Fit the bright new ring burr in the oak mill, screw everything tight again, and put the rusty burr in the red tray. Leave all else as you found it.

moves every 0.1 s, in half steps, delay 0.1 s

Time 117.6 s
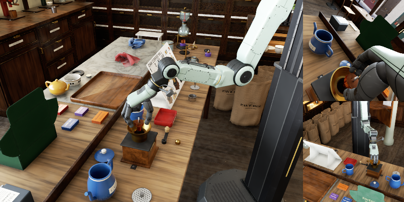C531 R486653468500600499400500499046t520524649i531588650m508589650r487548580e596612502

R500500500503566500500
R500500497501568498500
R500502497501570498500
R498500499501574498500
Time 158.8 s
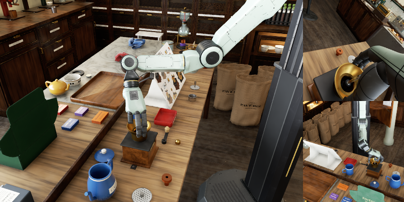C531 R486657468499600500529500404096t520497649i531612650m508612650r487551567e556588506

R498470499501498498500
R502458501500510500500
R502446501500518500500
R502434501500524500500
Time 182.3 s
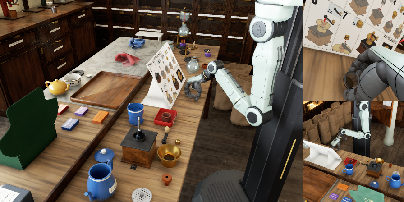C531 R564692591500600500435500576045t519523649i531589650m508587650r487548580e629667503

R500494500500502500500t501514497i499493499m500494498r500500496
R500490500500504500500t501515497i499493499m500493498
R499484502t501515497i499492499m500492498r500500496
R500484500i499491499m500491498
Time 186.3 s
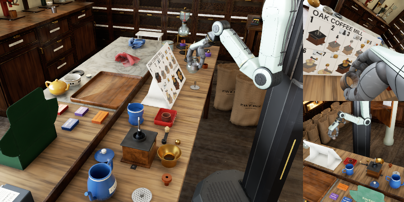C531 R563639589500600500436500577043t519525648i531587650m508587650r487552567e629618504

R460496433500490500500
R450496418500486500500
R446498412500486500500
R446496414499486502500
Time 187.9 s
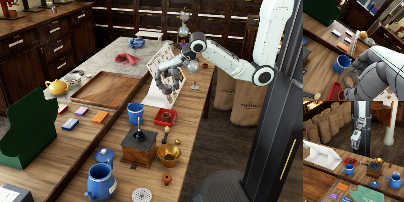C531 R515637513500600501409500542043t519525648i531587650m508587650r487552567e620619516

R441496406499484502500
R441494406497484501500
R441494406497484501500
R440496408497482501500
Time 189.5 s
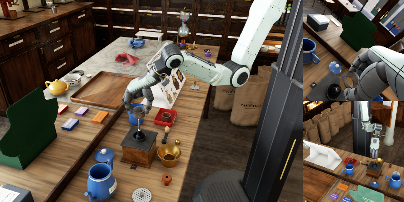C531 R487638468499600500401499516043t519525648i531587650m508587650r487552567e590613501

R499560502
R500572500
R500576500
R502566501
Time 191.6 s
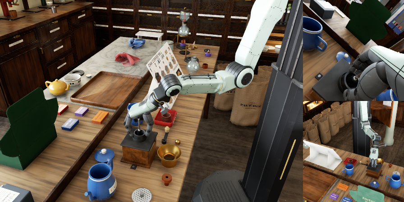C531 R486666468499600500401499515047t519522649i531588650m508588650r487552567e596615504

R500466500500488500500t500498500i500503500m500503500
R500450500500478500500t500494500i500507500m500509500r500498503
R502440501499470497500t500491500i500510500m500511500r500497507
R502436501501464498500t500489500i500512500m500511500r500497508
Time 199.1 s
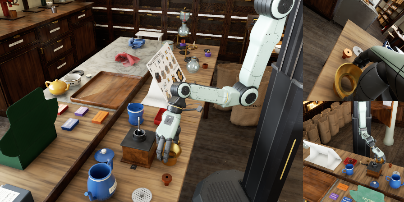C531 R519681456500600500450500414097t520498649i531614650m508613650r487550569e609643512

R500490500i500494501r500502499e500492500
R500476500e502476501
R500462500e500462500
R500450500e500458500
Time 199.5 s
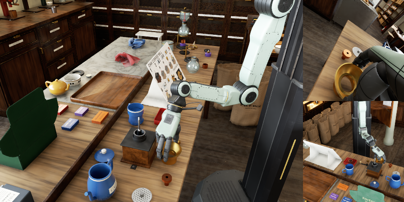C531 R519678456500600500450500414097t520497649i531614650m508613650r487552568e609638512

R500448500e498458499
R500452500e500458500
R500456500e500458500
R500458500e500458500
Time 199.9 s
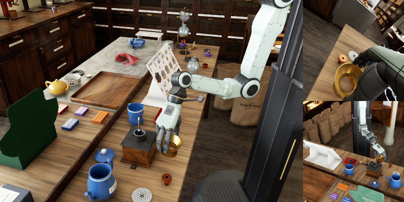C531 R519667456500600500450500414097t520497649i531614650m508613650r487552568e609629512

R500458500e502458501
R500458500e502458501
R500466500e502458501
R500478500e503468502
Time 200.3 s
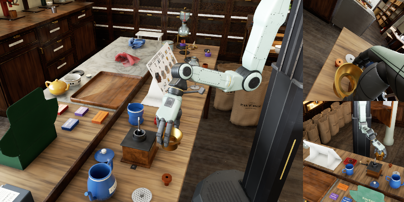C531 R519658456500600500450500414097t520497649i531614650m508613650r487552568e609619512

hold
hold
hold
R500498500
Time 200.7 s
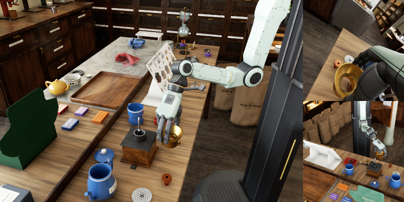C531 R519656456500600500450500414097t520497649i531614650m508613650r487552568e609618512

hold
R499490502500498500500
R496470502500494500500
R485450505500488500500
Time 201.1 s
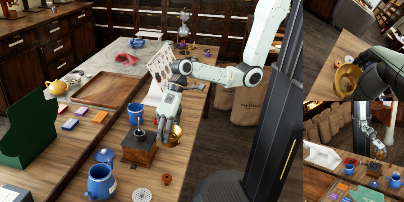C531 R518652457500600500453500412097t520497649i531614650m508613650r487552568e608618512

R466434511500478500500
R449428517500468500500
R437430522500466500500
R428438526500466500500
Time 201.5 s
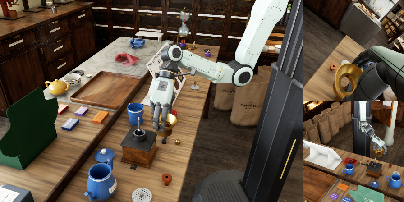C531 R509639460499600500471499404097t520497649i531614650m508613650r487552568e591614509

R424444528501466498500
R427450527501466498500
R428458526500468500500
R439474523502474501500
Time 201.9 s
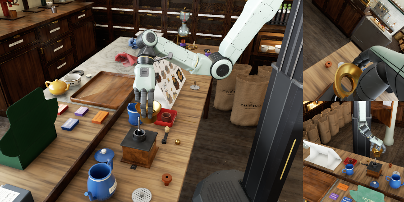C531 R493629466500600500496500400097t520497649i531614650m508613650r487552568e568603508

R457494515502482501500
R477508508500490500500
hold
hold
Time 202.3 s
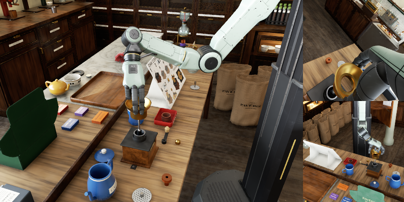C531 R486629468500600500506500400097t520497649i531614650m508613650r487552568e560598508

hold
hold
R499510502
R501524503500498500500
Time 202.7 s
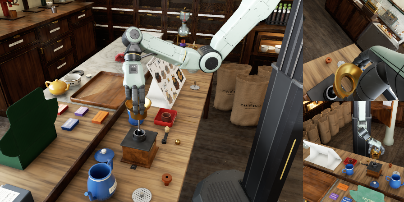C531 R486630468500600500505500400097t520497649i531614650m508613650r487552568e561598508

R501542503500488500500
R499558502500476500500
R500566500500468500500
R500566500501466503500
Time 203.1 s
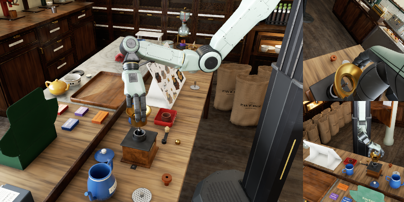C531 R486642468500600500521500402097t520497649i531614650m508613650r487552568e559597508

R500560500501466503500
R500554500500470500500
R500538500500478500500
R502524501500486500500
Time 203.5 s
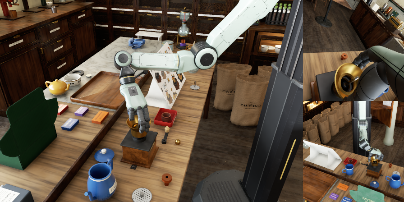C531 R486654468500600500542500409097t520497649i531614650m508613650r487552568e554592506

R500516500
R500514500
R500508500
hold
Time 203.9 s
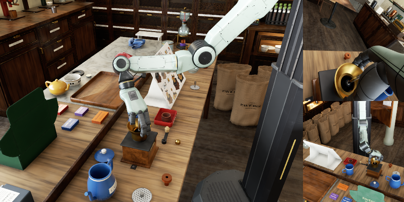C531 R486657468500600500545500411097t520498649i531614650m508613650r487552568e553591506

hold
R499500502500532500500
R499500502500564500500
R502500501499578502500
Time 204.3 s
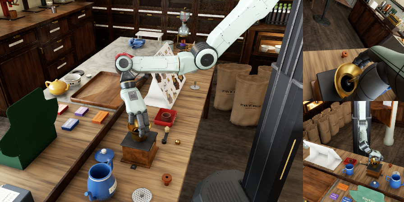C531 R486657468500600500516500401097t520498649i531614650m508613650r487552568e559597508

R500500500499582502500
R500500500500580500500
R500500500500578500500t501510502m499493500
R500500500499576502500
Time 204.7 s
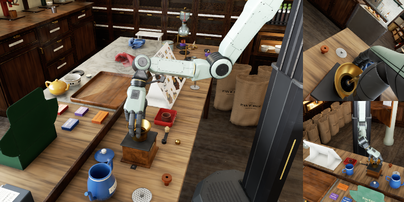C531 R486657468500600500463500407097t520497649i531614650m508613650r487552568e577608510

R499500502499572502500
R499500502499568502500
R500500500499564502500
R500500500499562502500
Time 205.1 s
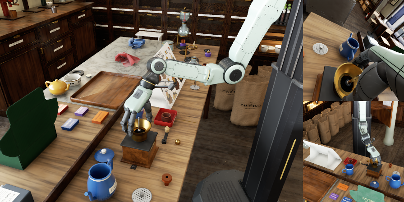C531 R486657468500600500421500438098t521497650i531614651m508613650r487552568e590613509

R499500502499560502500
R499500502499560502500t499512501m500494500
R500500500500560500500
R500500500502560501500
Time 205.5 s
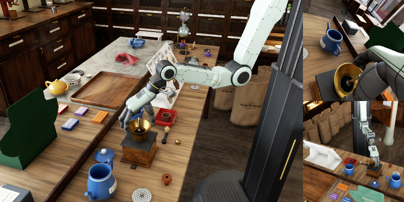C531 R486657468500600500402500480097t521497649i531614651m508612650r487552568e595615507

R500500500501560503500
R499500502499560502500
R499500502500564500500
R500500500500568500500t498512501i500495500
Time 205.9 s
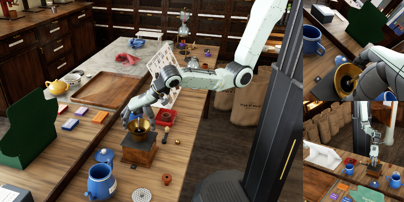C531 R486657468500600500403500526097t521497649i531614651m508612650r487552568e593614502

R500500500500570500500
R499500502500572500500
R500500500502576501500
R500500500502580501500
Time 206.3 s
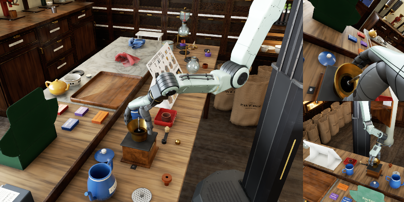C531 R486658468499600500432499573097t519497649i532613650m508612650r487552568e584609493

R500500500500580500500
R500498500500580500500
R500498500500578500500
R500498500500574500500
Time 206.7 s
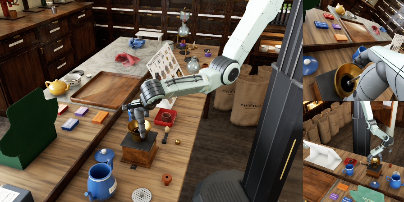C531 R486658468499600500486500599097t519497649i532613650m508612650r487552568e569598483

R502498501501550498500t501511502i498496501
R502498501501520498500
hold
R502498501
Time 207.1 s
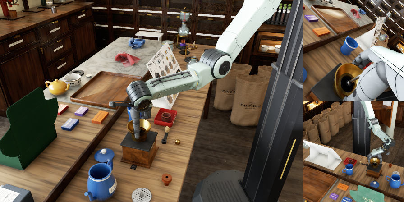C531 R486658468499600500509500600097t520497649i531614650m508612650r487552568e562592480

R502500501500500500500t500510501m500495499
R500500500t500505501i500498501m500498500
Rt499500500i500501500m500501500
R500500500500498500500t500499500
Ri500501500m500501500
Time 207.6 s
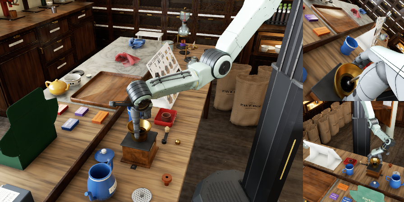C531 R486658468499600500508500600100t520495649i531615650m508614650r487552568e562592481

R500500500500478500500t500499500m500501500
R500500500500448500500t499498500i500502500m500502500
R502500501500428500500t499496500i500503500m500504500
R502498501502422501500t499497500i500503500m500504500
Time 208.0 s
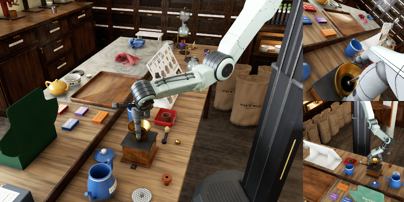C531 R486658468500600500483500598104t520493649i531617650m508615650r487552568e571600485

R502498501502420501500t500499500i500503500m500504500r500499503
R500500500499420502500m500504500r500497507
R500502500499422502500r500497508
R500500500499422502500r500498508
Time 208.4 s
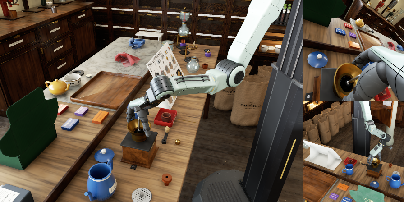C531 R486657468500600500430500571110t520492649i531621650m508620650r487550572e586610495

R500498500499426502500t500499500
R500498500499430502500r500500503
R500500500500432500500r500500502
R499500502500436500500
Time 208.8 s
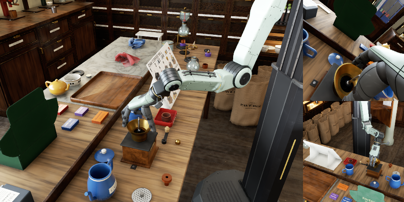C531 R486657468500600501403500523111t520491649i531621650m508621650r487548579e594614503

R497500501497438501500
R498500499497440501500
R500500500497440501500
R500500500498440499500
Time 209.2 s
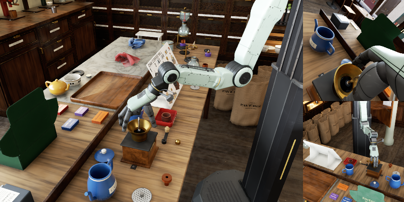C531 R486657468499600500405500470111t520491649i531621650m508621650r487548580e595615507

R499500502500442500500
R499500502500440500500
R500500500498438499500
R500498500498436499500
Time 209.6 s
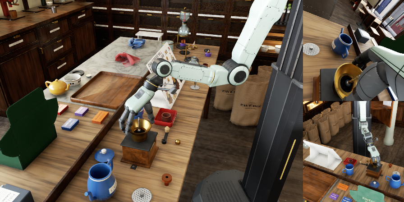C531 R486657468499600500428499431111t520491649i531621650m508621650r487548580e589613509

R499500502501432498500
R499500502501428498500
R498500499499424497500
R498498499499420497500
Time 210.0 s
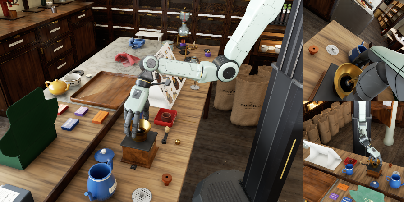C531 R486657468499600500467500406111t520491649i531621650m508621650r487548580e574607510

R499498502500420500500
R500498500500422500500
R500498500501424498500
R500498500501446498500
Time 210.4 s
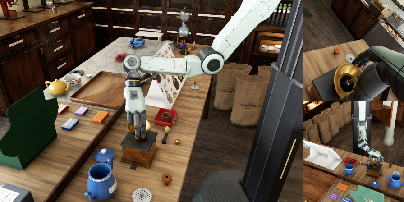C531 R486657468499600499526500404111t520491649i531621650m508621650r487548580e557595507

R500498500501478498500
hold
hold
Rt500501500m501501499
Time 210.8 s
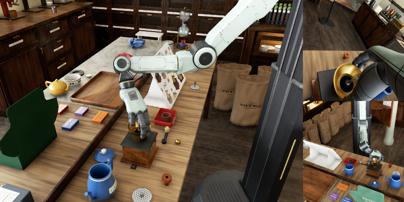C531 R486657468500600500543500410111t520491649i531621650m508621650r487548580e553592506

Rt500504500i499497499m501497499
Rt500505500i499496500m500496500
R500502500500502500500t500505500i500496500m500495500
Rt500504500i500495500m500495500
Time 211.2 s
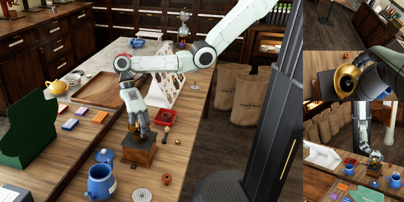C531 R486657468500600500542500409104t520495649i530617650m508619650r487548580e554592506

Rt500499500m500495500
Ri500501500m500495500
R500498500500502500500t500503500i500499500m500499500
R500498500t500510501i500497501m500497500r500500498
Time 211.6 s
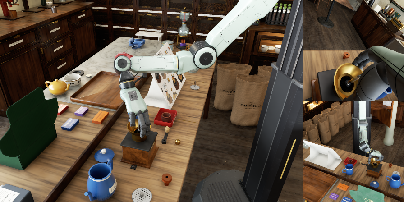C531 R486657468500600500541500409101t519494649i531616650m508614650r487548580e554593506

Rt500515502i500493501m500495500r500500496
Rt501515502i500493501m500493500
R500500500500506500500r500500496
R501500498500534500500r500500497
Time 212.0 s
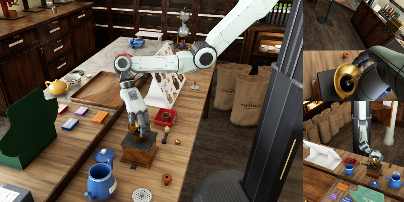C531 R486657468500600500540500409098t519497649i531615650m508614650r487548576e554593506

R500500500500562500500r500500497
R502500501500574500500r500501497
R502500501499580502500
R500500500499580502500r500501497
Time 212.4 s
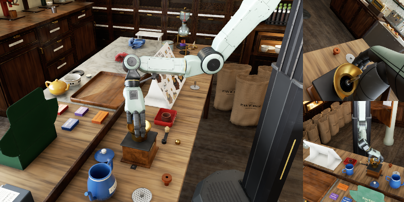C531 R486657468500600500496500400098t519497649i531614650m508614650r487549572e570605510

R501500498500578500500
R501500498500576500500r500501497
R500500500499572502500
R500500500501568503500
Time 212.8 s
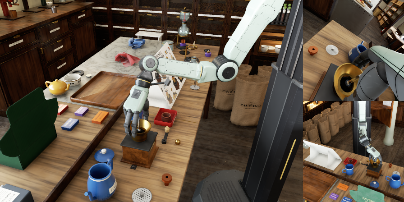C531 R486657468501600500441500419098t519497649i531614650m508614650r487550569e586612510

R500500500501564503500r500502499
R501500498499560502500
R500500500500560500500
R500500500500560500500
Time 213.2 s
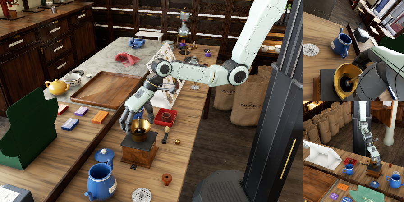C531 R486657468500600500408500462098t519497649i531614650m508614650r487552568e594614508

R501500498501560503500
R501500498502562501500
R498500499500562500500
R498500499500562500500
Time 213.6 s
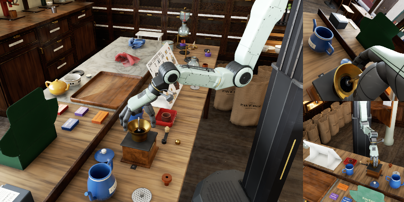C531 R486657468500600500400500507098t519497649i531614650m508614650r487552568e595614504

R500500500502564501500
R498500499502568501500
R498500499500572500500
R498500499500576500500
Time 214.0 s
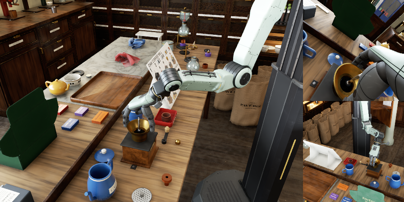C531 R486657468499600499417500556098t519497649i531614650m508614650r487552568e589611497

R498500499501578498500
R498500499501578498500
R500500500501580498500t503514501i499493501
R500500500501580498500
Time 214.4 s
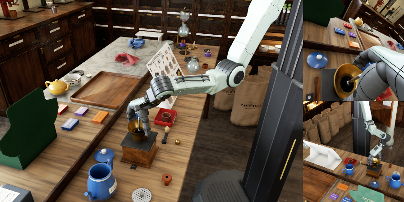C531 R486657468499600499456500590098t519497649i531614650m508614650r487552568e575603487

R500500500501578498500
R499500502501566498500
R499498502499538497500
hold
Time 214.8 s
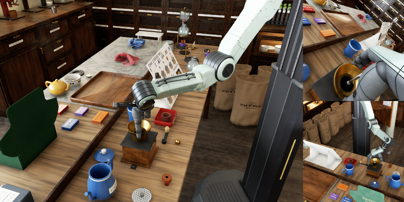C531 R486657468499600501506500600098t520497648i531614650m508614650r487552568e563593481

hold
Rt502512502i499494501
Rt500506501i500497500m500497500
Rt499500500i500501500m500501500
